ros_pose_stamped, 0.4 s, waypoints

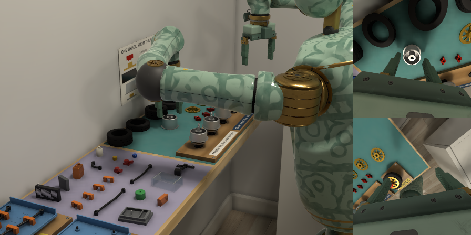R 482 -313 131, 0 0 -100, -32 -95 0, 110. L 557 100 49, 0 0 -100, -42 -91 0, 55. Camera -271 1196 558, 55 -75 -36, -81 -59 -1
right_pose: {position: {x: 0.4825, y: -0.3134, z: 0.1306}, orientation: {x: 0.987, y: -0.161, z: 0.000, w: 0.000}}
right_gripper: {position: 0.1100}
left_pose: {position: {x: 0.5575, y: 0.0997, z: 0.0493}, orientation: {x: 0.976, y: -0.216, z: -0.001, w: 0.002}}
left_gripper: {position: 0.0548}

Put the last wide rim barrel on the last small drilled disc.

right_pose: {position: {x: 0.4825, y: -0.3133, z: 0.1306}, orientation: {x: 0.987, y: -0.161, z: 0.000, w: 0.000}}
left_pose: {position: {x: 0.5574, y: 0.1002, z: 0.0268}, orientation: {x: 0.977, y: -0.215, z: -0.001, w: 0.002}}
